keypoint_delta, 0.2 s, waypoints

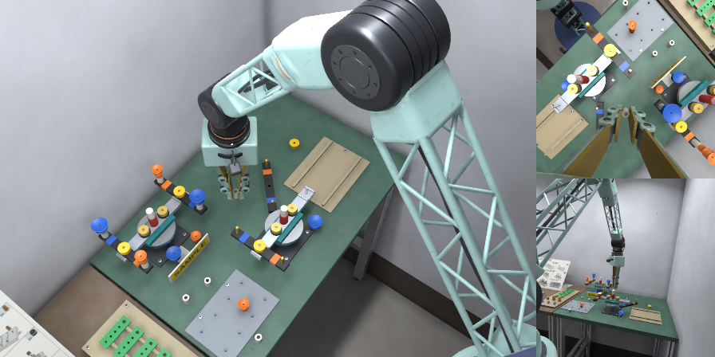R -98 1161 729, -1 100 1, -100 -1 -3, 15. Base. Camera 1312, -1 84 55, 100 1 0

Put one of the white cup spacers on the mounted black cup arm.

R502479472490500506511500488 B500500500
